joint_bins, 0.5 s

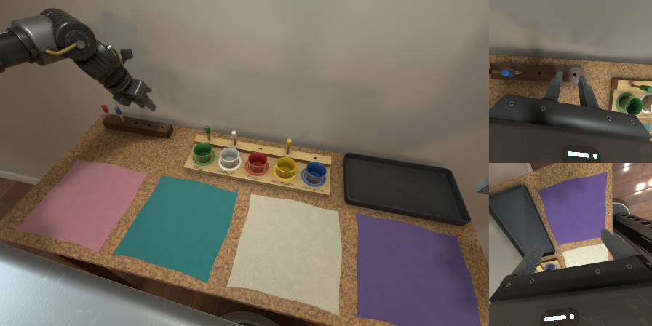R joints 134 50 -121 132 -75 23 -103, 400 -330 1093, 0 0 -100, -100 -1 0, 110. L joints 97 59 -104 84 -59 -3 108, 632 486 977, 42 -5 -91, -11 -99 0, 31. Torso joints 756. Base. Head 16 51. Camera 124 21 1446, 61 17 -78, 27 -96 0

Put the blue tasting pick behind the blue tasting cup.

129 128 128 128 128 129 128 255 131 131 115 67 134 161 84 72 127 128 128 128 128 128
